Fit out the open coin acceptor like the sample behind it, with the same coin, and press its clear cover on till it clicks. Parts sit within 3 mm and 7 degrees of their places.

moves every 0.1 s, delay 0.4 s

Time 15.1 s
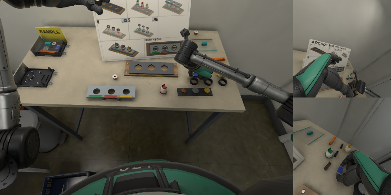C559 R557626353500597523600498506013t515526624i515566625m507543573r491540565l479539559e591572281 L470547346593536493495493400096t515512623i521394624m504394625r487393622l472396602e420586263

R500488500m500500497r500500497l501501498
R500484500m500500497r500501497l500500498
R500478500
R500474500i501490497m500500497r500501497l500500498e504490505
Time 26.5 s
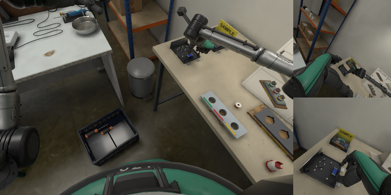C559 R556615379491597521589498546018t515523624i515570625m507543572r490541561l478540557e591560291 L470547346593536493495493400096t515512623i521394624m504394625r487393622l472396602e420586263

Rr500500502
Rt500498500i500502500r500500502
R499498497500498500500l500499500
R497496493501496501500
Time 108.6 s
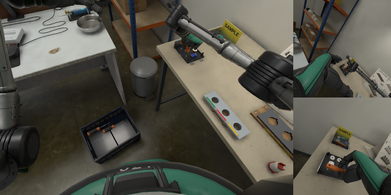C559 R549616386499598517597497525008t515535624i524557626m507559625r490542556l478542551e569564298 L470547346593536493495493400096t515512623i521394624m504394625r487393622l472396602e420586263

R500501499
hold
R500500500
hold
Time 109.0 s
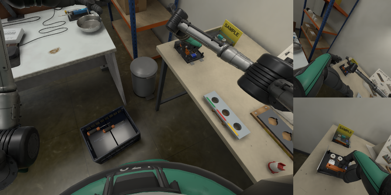C559 R549619385498598517597498525008t515535624i524557626m507559625r490542556l478542551e569566298 L470547346593536493495493400096t515512623i521394624m504394625r487393622l472396602e420586263

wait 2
R500502502497501498500
R500504504493501496500
R500504504493501496500
R500503502495501498500
R501502499498500499500
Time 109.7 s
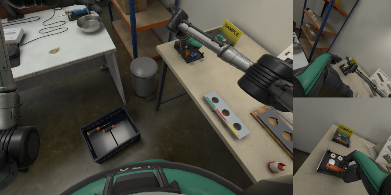C559 R549620386498599516597498524008t515535624i524557626m507559625r490542556l478542551e568566298 L470547346593536493495493400096t515512623i521394624m504394625r487393622l472396602e420586263

R501501498499500499500
R501501499500501499500
R500500502500502500500
R499500502
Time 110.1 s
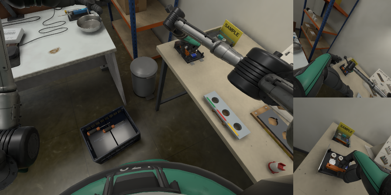C559 R549622386502600508597497523008t515535624i524557626m507559625r490542556l478542551e562564300 L470547346593536493495493400096t515512623i521394624m504394625r487393622l472396602e421586263

R499500501501498501500
R501503499505493503500
R503504496508492504500e533509488
R501504495508501504500
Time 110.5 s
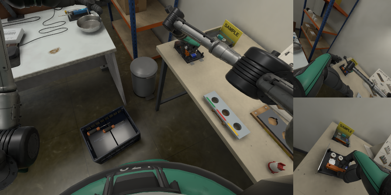C559 R549622386502600508598496522008t515535624i524557626m507559625r490542556l478542551e561563301 L470547346593536493495493400096t515512623i521394624m504394625r487393622l472396602e420586263

R498502496505510503500
R497501499503508502500
R500501500501499501500
hold
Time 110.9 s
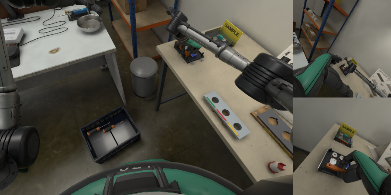C559 R549623386498599517596498527008t515535624i524557626m507559625r490542556l478542551e569566298 L470547346593536493495493400096t515512623i521394624m504394625r487393622l472396602e420586263

R502500500500497500500
hold
hold
hold
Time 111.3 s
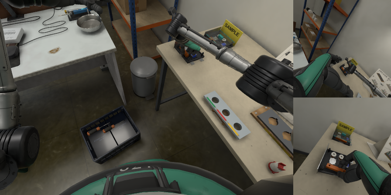C559 R549624386496598519597499523008t515535624i524557626m507559625r490542556l478542551e569567297 L470547346593536493495493400096t515512623i521394624m504394625r487393622l472396602e420586263

Rt501506498i499496498m500498499
Rt501500500i500499500m500499500
Rt500499500i500501500m500501500
Rt500499500i500502500m500502500
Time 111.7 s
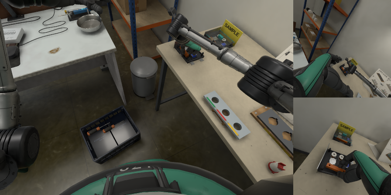C559 R549624386497598519597499524008t515535625i524557626m507559625r490542556l478542551e569567297 L470547346593536493495493400096t515512623i521394624m504394625r487393622l472396602e420586263

Rt500498500i500502500m500503500
Rt500498500i500503500m500503500
Rt500497500i500504500
Rt500498500r500498503l500499501
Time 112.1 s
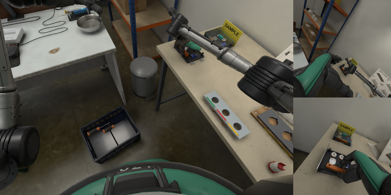C559 R549624386497598519597499524011t515533625i524558626m507560625r490542556l478542551e569567297 L470547346593536493495493400096t515512623i521394624m504394625r487393622l472396602e420586263

Rt500499500r500498506l501498505
Rr500499505l500498504
R500498500r500500503l501498506
R500495500r500500502l500499504
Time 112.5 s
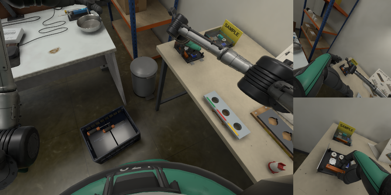C559 R549624386497598519597499524017t515530625i524562626m507563625r490542556l478542551e569567297 L470547346593536493495493400096t515512623i521394624m504394625r487393622l472396602e420586263

R500489499t500501500r500500502l501500504
R501483497r500500502l500500502
R503479494r500500502
R506477489r500500502
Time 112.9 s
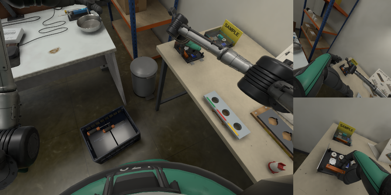C559 R549623386497598519597499524018t515530625i524563626m507563625r490541562l479539557e569566297 L470547346593536493495493400096t515512623i521394624m504394625r487393622l472396602e420586263

R506480487r500500502
R506486488
R504492493
R502496497
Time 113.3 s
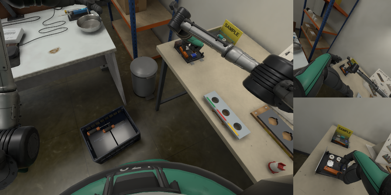C559 R550616384497598519597499524017t515531625i524563626m507563625r490541564l478539559e572565297 L470547346593536493495493400096t515512623i521394624m504394625r487393622l472396602e420586263

hold
hold
hold
R500499497500498500500t500497500i500503500m500503500
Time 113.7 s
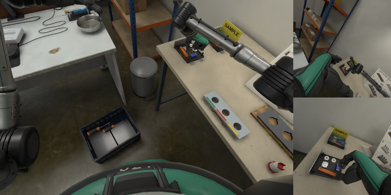C559 R552611380497598520597499524017t515531625i524563626m507563625r490541566l478539559e578565295 L470547346593536493495493400096t515512623i521394624m504394625r487393622l472396602e420586263

R501497493501495500500
R504496487503491501500
R506494482504488502500e535498481
R507494477505484503500e542495475
R507493475506482504500e544492471
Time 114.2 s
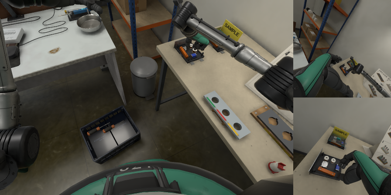C559 R552611380496598519597499526020t515530625i524564626m507564625r490541566l478539559e578565295 L470547346593536493495493400096t515512623i521394624m504394625r487393622l472396602e420586263

R508494473505481504500
R508494472503481503500
R508495472501480502500
R507496472500480501500
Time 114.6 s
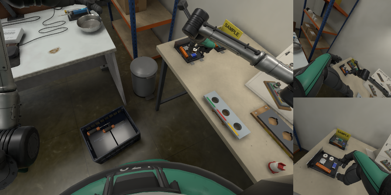C559 R554608371489596525589499546023t515528625i524566626m507566625r490541566l478539559e595564285 L470547346593536493495493400096t515512623i521394624m504394625r487393622l472396602e420586263

R508498473500480501500
R508499474500480501500
R509500477500480501500
R509500480499480500500
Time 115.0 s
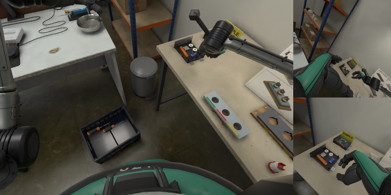C559 R557606360479595524573499568023t515528625i524566626m507566625r490541566l478539559e610557272 L470547346593536493495493400096t515512623i521394624m504394625r487393622l472396602e420586263

R510500484499480498500
R510499486498481497500
R508500482498483496500
R506499477498485496500
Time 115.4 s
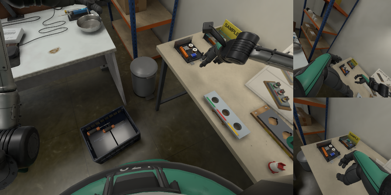C559 R560606351473595518552499586023t515528625i524566626m507566625r490541566l478539559e619545261 L470547346593536493495493400096t515512623i521394624m504394625r487393622l472396602e420586263

R502499473499488497500
R500499473500490498500
R499500479500493499500
R500500487500496500500
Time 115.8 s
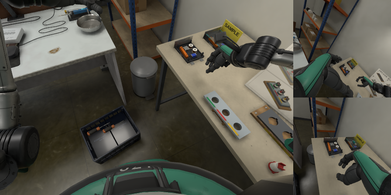C559 R563606345475596510532499595023t515528625i524566626m507566625r490541566l478539559e622538256 L470547346593536493495493400096t515512623i521394624m504394625r487393622l472396602e420586263

hold
R501500498499499500500
R500500500
hold
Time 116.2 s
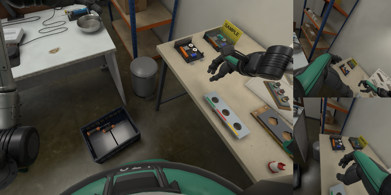C559 R563606335477597507519498598023t515528625i524566626m507566625r490541566l478539559e624528250 L470547346593536493495493400096t515512623i521394624m504394625r487393622l472396602e420586263

hold
B500500498
B498498491
B495496480
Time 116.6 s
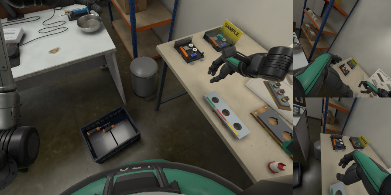C559 R563606334477597506518499598023t515528625i524566626m507566625r490541566l478539559e624527250 L470547346593536493495493400096t515512623i521394624m504394625r487393622l472396602e420586263

B492494468
B490492457
B487490446
B485489437
B483488429
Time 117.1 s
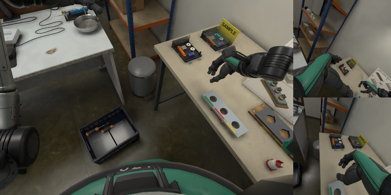C560 R563606334477597505518499598023t515528625i524566626m507566625r490541566l478539559e625527247 L470547346593536493495493400096t515512623i521394624m504394625r487393622l472396602e422586263

B482487424
B480486418
B479485415
B479485413
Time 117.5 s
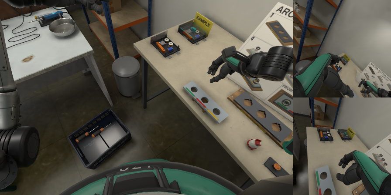C559 R563606334477597506518499598023t515528625i524566626m507566625r490541566l478539559e626527245 L470547346593536493495493400096t515512623i521394624m504394625r487393622l472396602e422586264

B479485414
B479486415
B480486418
B482487423
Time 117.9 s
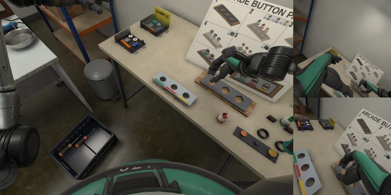C559 R563606334477597506518499598023t515528625i524566626m507566625r490541566l478539559e624527249 L470547346593536493495493400096t515512623i521394624m504394625r487393622l472396602e420586263

B483487430
B485489438
B487490447
B490492456
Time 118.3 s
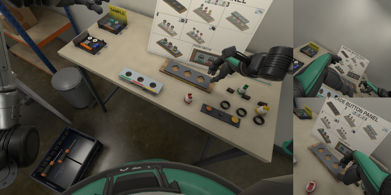C559 R563606335476597506518499598023t515528625i524566626m507566625r490541566l478539559e626527246 L470547346593536493495493400096t515512623i521394624m504394625r487393622l472396602e422586264

B492494467
B495497479
hold
hold
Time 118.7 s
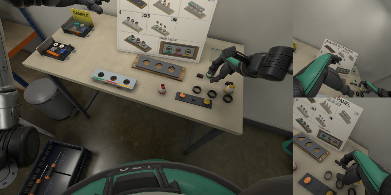C559 R563606335476597506518499598023t515528625i524566626m507566625r490541566l478539559e624527250 L470547346593536493495493400096t515512623i521394624m504394625r487393622l472396602e420586263

hold
hold
hold
hold
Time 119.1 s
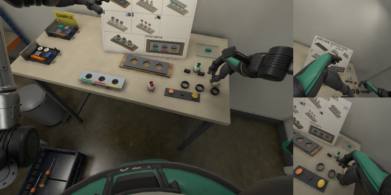C559 R563606335476597506518499598023t515528625i524566626m507566625r490541566l478539559e624527250 L470547346593536493495493400096t515512623i521394624m504394625r487393622l472396602e420586263

R502500505
R504500512500500501500
R509500522501500504500
R513500530502500508500
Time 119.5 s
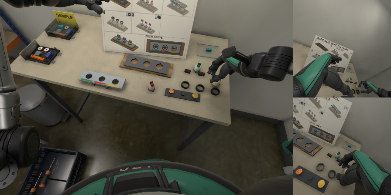C559 R563606335476597506518499598023t515528625i524566626m507566625r490541566l478539559e624527250 L470547346593536493495493400096t515512623i521394624m504394625r487393622l472396602e420586263

R519500537502500511500
R523500542502500511500
R526500546502500507500
R527500548
